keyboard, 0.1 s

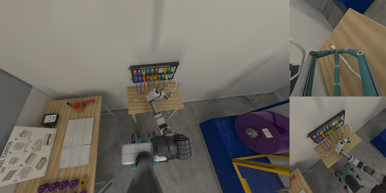R 295 1078 550, 69 68 26, -64 73 -23, 5, tips 0 -12 201, 7 0 196, -7 0 196. Base. Camera 1137, 0 90 45, 100 0 0

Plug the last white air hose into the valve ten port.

> d2 r6 s4 i1 q5 z5
